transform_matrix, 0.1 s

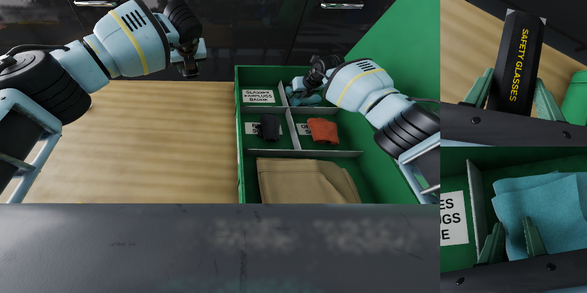R 743 -338 37, 45 2 -89, 6 -100 1, 28. L 721 115 180, 53 12 -84, 24 -97 1, 55. Base. Head 0 58. Camera 164 0 518, 53 0 -85, 0 -100 0
right matrix: 0.892 0.064 0.447 0.743 0.060 -0.998 0.023 -0.338 0.448 0.006 -0.894 0.037; gripper: 0.028
left matrix: 0.813 0.239 0.530 0.721 0.204 -0.971 0.125 0.115 0.545 0.007 -0.839 0.180; gripper: 0.055
base: 0.000 0.000 0.000
head: 0.002 1.010

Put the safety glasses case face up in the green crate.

right matrix: 0.891 0.064 0.449 0.742 0.060 -0.998 0.023 -0.334 0.449 0.006 -0.893 0.037; gripper: 0.021
left matrix: 0.813 0.239 0.531 0.721 0.204 -0.971 0.125 0.115 0.545 0.007 -0.838 0.180; gripper: 0.048
